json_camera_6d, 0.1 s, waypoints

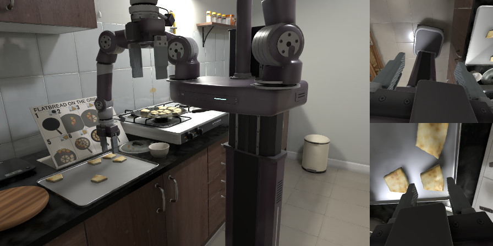R -357 127 1186, 4 96 26, -87 -9 49, 57. L -90 -124 620, 4 96 26, -67 -17 72, 94. Base. Camera 464, -4 -96 -26
{"right": {"position": [-0.357, 0.127, 1.186], "rotation": [-0.492, 0.245, -0.835, -0.869, -0.094, 0.485], "gripper": 0.057}, "left": {"position": [-0.090, -0.124, 0.620], "rotation": [-0.737, 0.203, -0.645, -0.675, -0.168, 0.719], "gripper": 0.094}, "base": [0.000, 0.000, 0.000]}

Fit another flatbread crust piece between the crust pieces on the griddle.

{"right": {"position": [-0.360, 0.146, 1.191], "rotation": [-0.485, 0.251, -0.838, -0.874, -0.098, 0.476], "gripper": 0.057}, "left": {"position": [-0.090, -0.124, 0.620], "rotation": [-0.737, 0.202, -0.645, -0.675, -0.169, 0.719], "gripper": 0.094}, "base": [0.000, 0.000, 0.000]}
